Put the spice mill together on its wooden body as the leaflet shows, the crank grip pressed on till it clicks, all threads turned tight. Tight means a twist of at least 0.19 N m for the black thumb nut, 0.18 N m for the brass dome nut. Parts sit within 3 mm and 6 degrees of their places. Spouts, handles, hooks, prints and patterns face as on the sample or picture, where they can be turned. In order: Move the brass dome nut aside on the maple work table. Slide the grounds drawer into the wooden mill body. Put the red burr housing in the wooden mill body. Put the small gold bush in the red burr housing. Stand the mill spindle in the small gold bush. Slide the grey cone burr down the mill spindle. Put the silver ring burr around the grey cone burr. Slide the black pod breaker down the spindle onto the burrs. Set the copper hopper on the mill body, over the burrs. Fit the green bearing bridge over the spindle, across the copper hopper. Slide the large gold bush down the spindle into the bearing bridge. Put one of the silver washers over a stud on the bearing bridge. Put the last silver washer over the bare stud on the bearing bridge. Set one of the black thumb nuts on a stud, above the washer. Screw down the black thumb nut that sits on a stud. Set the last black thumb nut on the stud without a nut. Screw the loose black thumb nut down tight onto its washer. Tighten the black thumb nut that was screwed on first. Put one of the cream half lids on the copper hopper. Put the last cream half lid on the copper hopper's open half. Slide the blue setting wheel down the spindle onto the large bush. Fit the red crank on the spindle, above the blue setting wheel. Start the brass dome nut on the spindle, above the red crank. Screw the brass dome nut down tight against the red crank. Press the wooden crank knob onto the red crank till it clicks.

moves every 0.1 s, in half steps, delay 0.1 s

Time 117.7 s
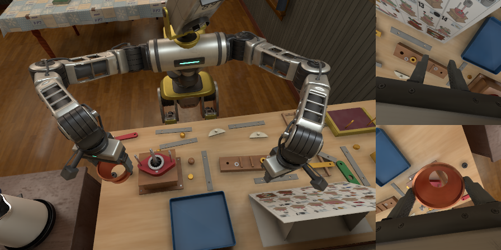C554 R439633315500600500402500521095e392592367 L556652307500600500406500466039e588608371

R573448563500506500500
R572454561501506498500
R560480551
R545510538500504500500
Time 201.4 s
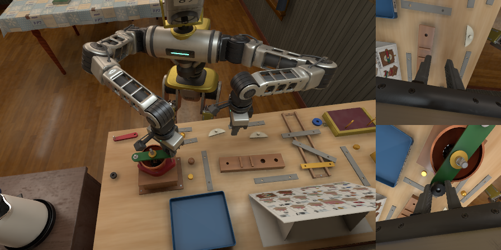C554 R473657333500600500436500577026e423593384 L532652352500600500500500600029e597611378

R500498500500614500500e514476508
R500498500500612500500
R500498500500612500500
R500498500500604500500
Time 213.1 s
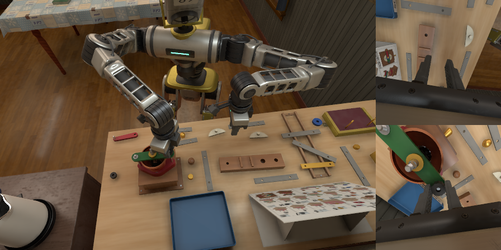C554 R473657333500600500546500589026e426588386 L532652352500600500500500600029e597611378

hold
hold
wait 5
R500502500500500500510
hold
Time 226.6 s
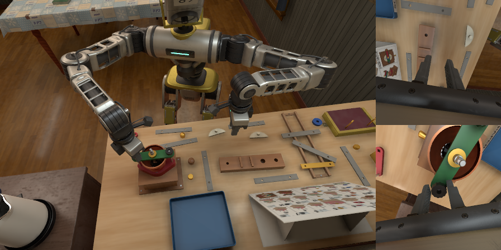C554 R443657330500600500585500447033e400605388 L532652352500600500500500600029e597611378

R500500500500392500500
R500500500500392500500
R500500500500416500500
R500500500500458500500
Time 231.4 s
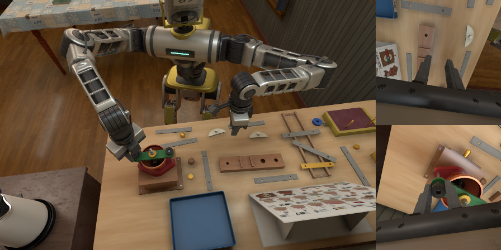C554 R443657330500600500566500575027e407587391 L532652352500600500500500600029e597611378

R500496500500500500506
hold
hold
R500500500500476500500
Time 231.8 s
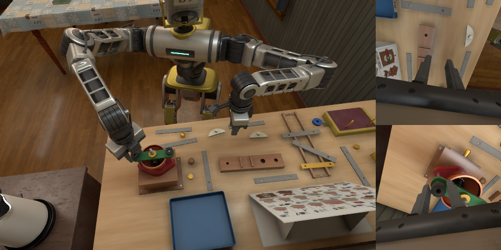C554 R443657330500600500566500575033e407587391 L532652352500600500500500600029e597611378

R500500500500432500500
R500502500500400500500
R500502500500388500500
R500500500500388500500
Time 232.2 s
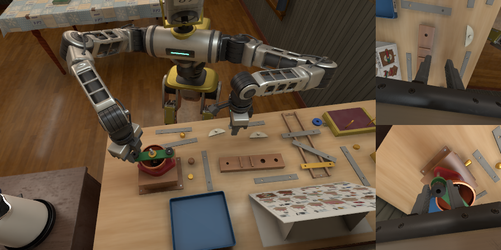C554 R443657330500600500509500600033e405590390 L532652352500600500500500600029e597611378

R500500500500388500500
R500500500500388500500
R500500500500386500500
R500500500498386499500
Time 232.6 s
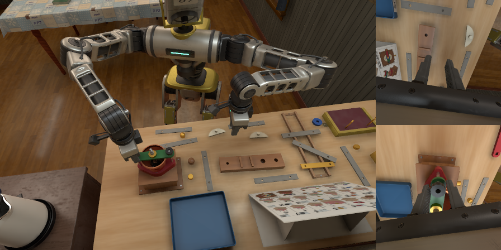C554 R443657330500600501433500575033e403594389 L532652352500600500500500600029e597611378

R500500500498388499500e494510498
R500500500500388500500
R500500500500388500500
R500500500500388500500
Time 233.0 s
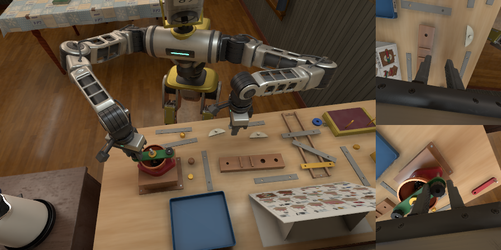C554 R443657330500600500401500512033e402597389 L532652352500600500500500600029e597611378

R500500500500388500500
R500500500500388500500
R500500500500388500500
R500500500500386500500e498506499
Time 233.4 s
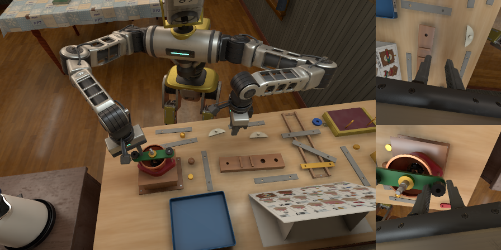C554 R443657330500600500423500436033e401600388 L532652352500600500500500600029e597611378

R500500500500386500500
R500500500500388500500
R500500500500388500500
R500500500500388500500
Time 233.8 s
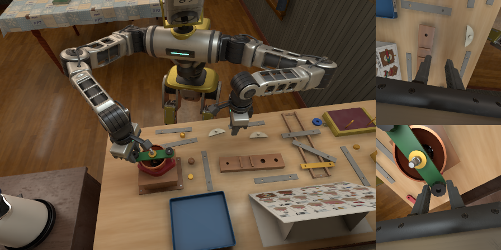C554 R443657330500600500495500400033e400602388 L532652352500600500500500600029e597611378

R500500500500388500500
R500500500500388500500
R500500500500388500500
R500500500500388500500e500502500
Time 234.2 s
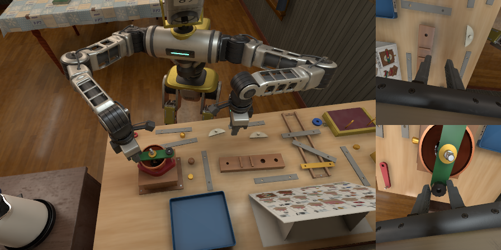C554 R443657330500600500570500429033e400605388 L532652352500600500500500600029e597611378

R502500501500386500500
R502500501500386500500
R500500500500388500500
R498500499500412500500
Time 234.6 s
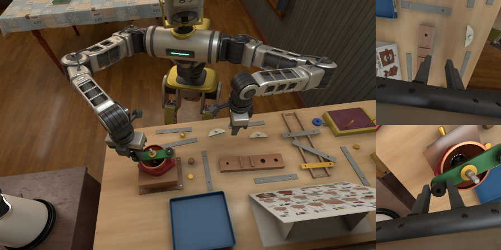C554 R444657330500600500600500503033e400606387 L532652352500600500500500600029e597612378

R500500500500456500500
R500500500
hold
R500500500500500500467
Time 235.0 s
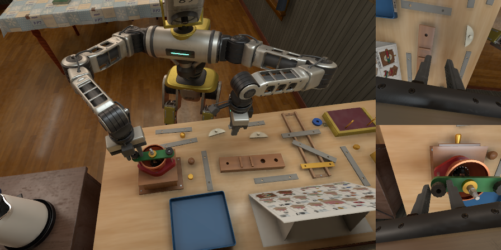C554 R443657330500600500595500532033e400606387 L532652352500600500500500600029e597612378

hold
hold
hold
R500500500500524500500
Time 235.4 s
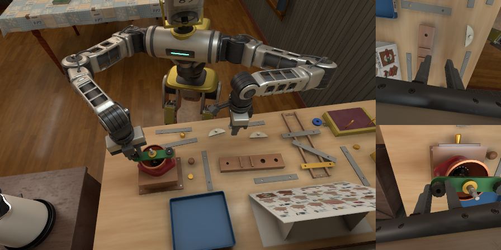C554 R444657330500600500595500532027e400606387 L532652352500600500500500600029e597612378

R500500500500568500500
R500500500500600500500
R500500500500612500500e501486502
R498500499500612500500
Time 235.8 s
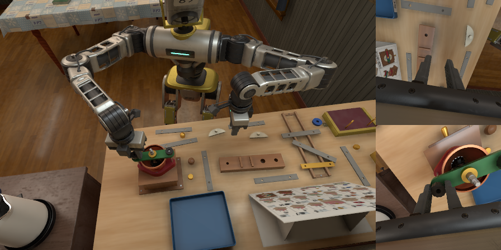C554 R444657330500600500592500461027e400605388 L532652352500600500500500600029e597612378

R498500499500612500500
R498500499500614500500
R498500499500614500500
R498500499500612500500
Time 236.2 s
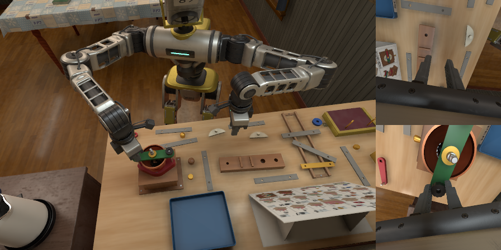C554 R444657330500600500543500410027e400603388 L532652352500600500500500600029e597612378

R498500499500612500500
R498500501500612500500e504484501
R498500501500614500500
R498500501500614500500
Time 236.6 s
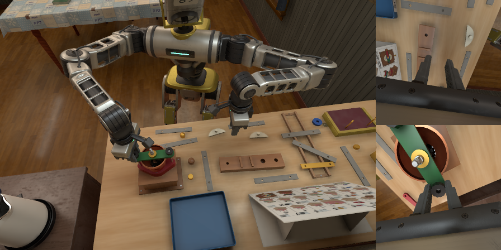C554 R444657330500600500464500407027e401600388 L532652352500600500500500600029e597611378

R498500501500612500500
R498500501500612500500
R498500501500614500500
R499500502500614500500e505482504
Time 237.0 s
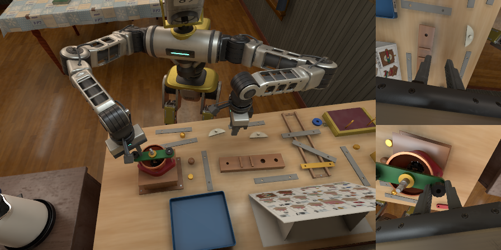C554 R444657330500600500404500473027e402599389 L532652352500600500500500600029e597611378

R499500502500612500500
R499500502500612500500
R499498502500612500500
R499498502500612500500
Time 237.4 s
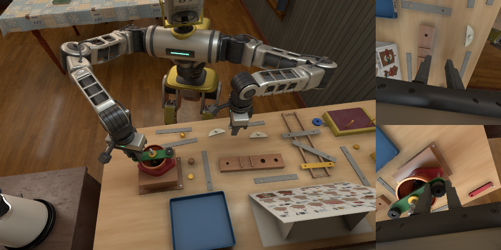C554 R443657330500600500415500552027e403595389 L532652352500600500500500600029e597611378

R499498502500612500500
R499498502500612500500e509480505
R499498502500612500500
R499498502500614500500
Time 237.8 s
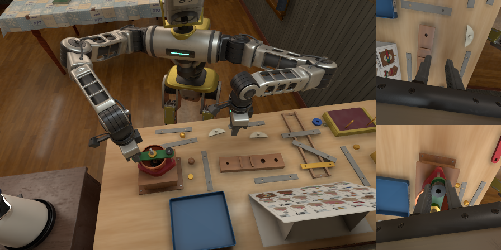C554 R443657330500600500480500598027e404592390 L532652352500600500500500600029e597611378

R499498502500614500500
R500498500500612500500
R500498500500612500500
R500498500500588500500
